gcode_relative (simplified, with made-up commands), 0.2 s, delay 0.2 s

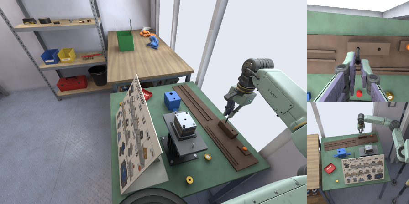R 664 -376 125, 0 0 -100, -94 -34 0, 8. Base. Head 0 42. Camera 239 0 585, 74 0 -67, 0 -100 0

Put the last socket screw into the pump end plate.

G91 G1 X-11.3 Y30.9 Z24.4 A-0.1 B0.3 C11.5 S0.0
